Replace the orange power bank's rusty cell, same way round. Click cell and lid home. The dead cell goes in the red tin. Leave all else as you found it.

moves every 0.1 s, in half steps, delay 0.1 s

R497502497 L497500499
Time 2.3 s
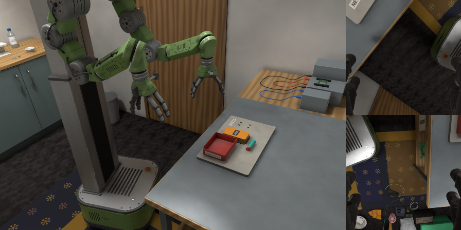C532 R470639477510600501581493442126t518426647i518574647m482574647r482426647e403606511 L535659552501600497401501489126t518574647i518426647m482426647r482574647e467614586

hold
Re504512498 Le500502509
hold
R499502498e506514498 Le501500508
hold
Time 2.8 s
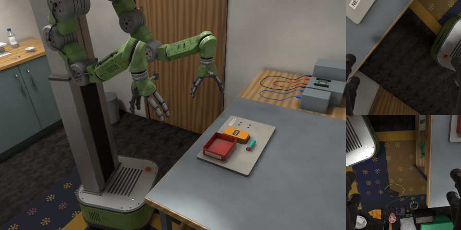C532 R470638476510600501581493442126t518426647i518574647m482574647r482426647e404609511 L535659552501600497401501489126t518574647i518426647m482426647r482574647e467614586

hold
hold
hold
B505499496
B514496489
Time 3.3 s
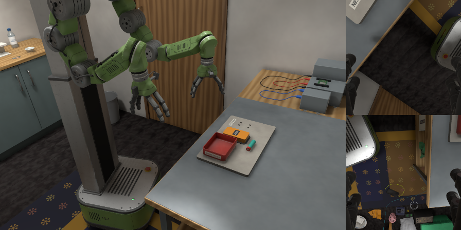C532 R470638476510600501581493442126t518426647i518574647m482574647r482426647e404609510 L535659552501600497401501489126t518574647i518426647m482426647r482574647e467614586

B525493480
B534491473
B541489467
B547486463
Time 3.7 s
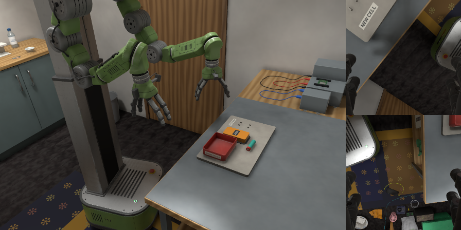C532 R474638466510599501577492437126t518426647i518574647m482574647r482426647e412609502 L543658537501600497400501495126t518574647i518426647m482426647r482574647e481614573

B550485460
B552485458
B551485458
L496500500 B549486460
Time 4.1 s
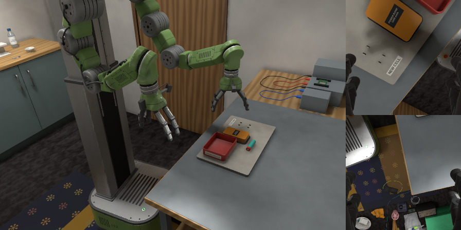C532 R481639444510600500569493428126t518426647i518574647m482574647r482426647e424609488 L559659506500600497400501508126t518574647i518426647m482426647r482574647e501614550

B544487464
B538489469
B531491475
B522494482
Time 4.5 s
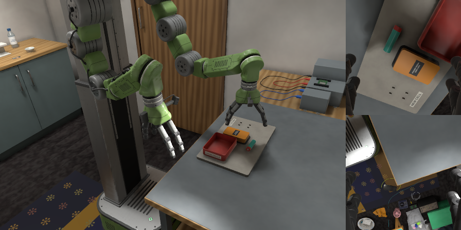C532 R484639427510600499562493422126t518426647i518574647m482574647r482426647e430609479 L567659481500600497401500517126t518574647i518426647m482426647r482574647e511614534

B511497491
hold
hold
hold
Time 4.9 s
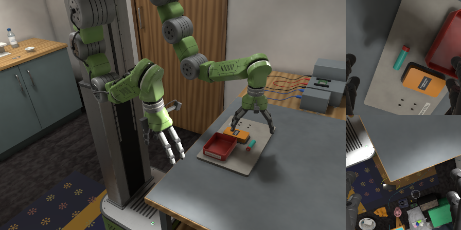C532 R484638422510600498559493420126t518426647i518574647m482574647r482426647e432609475 L569659473500600497402501520126t518574647i518426647m482426647r482574647e515614527

hold
hold
hold
hold
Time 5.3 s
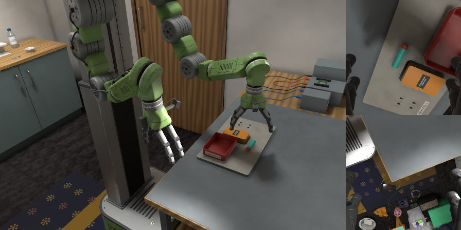C532 R484639422510600498559493420126t518426647i518574647m482574647r482426647e432609474 L569659473500600497402501520126t518574647i518426647m482426647r482574647e516614527

hold
hold
R478512479498502510500t500505500i500495500m500495500r500505500 L507494510503506492500t500494500i500506500m500506500r500494500
R459524455492502521500t500511500i500489500m500489500r500511500e503480497 L521488519509516481500t500490500i500510500m500510500r500490500e501504508
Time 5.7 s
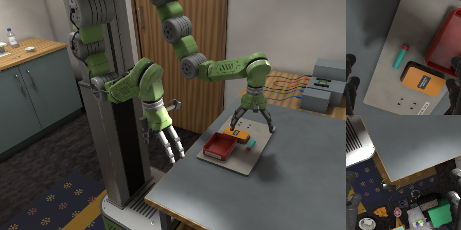C532 R484638422510600498559493420126t518426647i518574647m482574647r482426647e432609475 L569659473500600497402501520126t518574647i518426647m482426647r482574647e516614527

R434522433482500534500t500511500i500489500m500489500r500511500e502466499 L543482525514528468500t500486504i500521505m500521505r500479505e499506507
R415512419473498544500t500509499i500489499m500489499r500511499e502470499 L565478529520538456500t500501500i500500499m500500499r500500499e489508514
R405496417470496550500t500507500i500489500m500489500r500511500e503482497 L573470527524544450500t500501499i500500499m500500499r500500499
R400480421470494552500t500505500i500489500m500489500r500511500e503488497 L575460522525546448500
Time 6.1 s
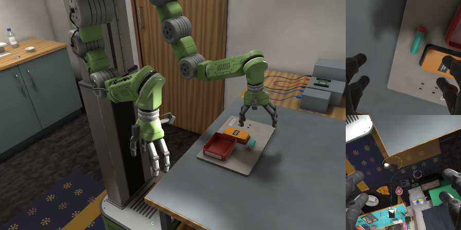C532 R468642406482597484561498420103t518440647i518559647m482559647r482441647e434604473 L582654479526596505413522544110t518565648i518439649m482439649r482561649e513615529

R401464427471494554500t500506500i500488500m500488500r500512500e503486497 L572452515528546449500t500498499e491508515
R404454435473494558500t500507500i500489500m500489500r500511500 L568446510532546447500t500478502i500532501m500532501r500468501e486514517
R410442443476494561500t500508500i500496500m500496500r500504500 L563440503534544448500t500499500i500499500m500499500r500501500
R415432450481496563500t500508500i500496500m500496500r500504500 L556436499537544449500
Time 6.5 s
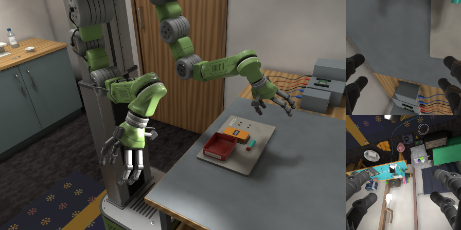C532 R447632391447578466563508423082t518448647i518546647m482546647r482454647e435602471 L598643483562578509445535575087t518554648i518451649m482451649r482549649e509617531

R424422457483498562500t500508500i500497500m500497500r500503500 L550428494539542448500
R433418466486498563500t500509500i500480498m500480498r500520498 L542428491539542450500i500493498m500493498r500507498
R443412475490500561500t500498500i500499500m500499500r500501500 L535424485542540451500
R453408481492502562500t500501500i500503500m500503500r500497500 L527424482544536450500
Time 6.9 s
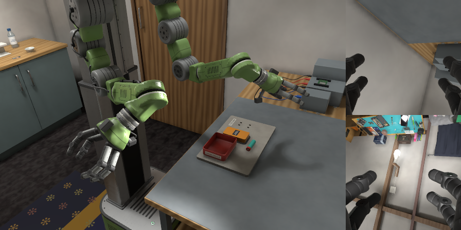C532 R433617383423548458558525422067t518457647i518540647m482540647r482460647e436601469 L609629482585552505479526594110t518563647i518437647m482437647r482563647e507619533

R462406488492506562500 L519424479546534450500
R473404492494508561500t500502500 L509428476547534451500
R486406497495508559500 L501432471549532452500
R495408504497510558500 L495434469551530452500
